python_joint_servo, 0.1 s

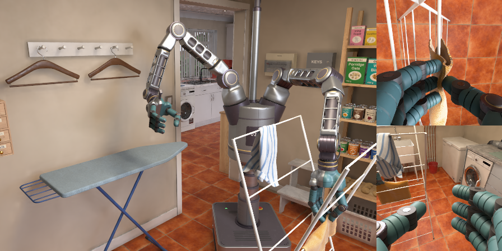R joints 71 25 3 115 75 65 -66, 538 -584 1241, 85 39 -34, 42 -91 1, 50, tips 0 -41 232, 37 37 234, 0 38 235, -37 38 235. L joints 11 76 15 62 -55 48 -103, 866 188 873, 8 7 -99, 70 71 11, 4, tips 0 20 232, 37 -7 234, 0 -12 236, -37 -9 234. Torso joints 297. Camera 2117 -471 1646, -97 0 -25, 0 100 -1
right.servo_j([1.231, 0.429, 0.050, 2.012, 1.304, 1.141, -1.159])
right.gripper.move(0.050)
right.move_thumb(0.000, -0.041, 0.232)
right.move_index(0.037, 0.037, 0.234)
right.move_middle(0.000, 0.038, 0.235)
right.move_ring(-0.037, 0.038, 0.235)
left.servo_j([0.190, 1.330, 0.264, 1.085, -0.967, 0.836, -1.801])
left.gripper.move(0.004)
left.move_thumb(0.000, 0.020, 0.232)
left.move_index(0.037, -0.007, 0.234)
left.move_middle(0.000, -0.012, 0.236)
left.move_ring(-0.037, -0.009, 0.234)
torso.move(0.297)

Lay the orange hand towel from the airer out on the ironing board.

right.servo_j([1.232, 0.429, 0.050, 2.012, 1.304, 1.142, -1.159])
right.gripper.move(0.051)
right.move_index(0.037, 0.038, 0.234)
left.servo_j([0.185, 1.309, 0.263, 1.111, -0.966, 0.836, -1.789])
left.gripper.move(0.000)
left.move_thumb(0.000, 0.013, 0.229)
left.move_index(0.037, -0.007, 0.233)
left.move_middle(0.000, -0.006, 0.233)
left.move_ring(-0.037, -0.007, 0.233)
